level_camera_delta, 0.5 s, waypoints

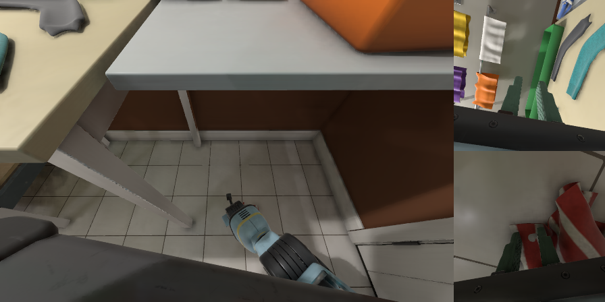R 31 861 134, -3 100 5, 86 1 51, 25. L -432 -79 78, 18 6 98, 0 100 -6, 23. Base. Head 9 57. Camera 878, 0 84 54, 100 0 0

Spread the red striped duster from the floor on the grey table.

R502500502500501499500 L500500500 E500500
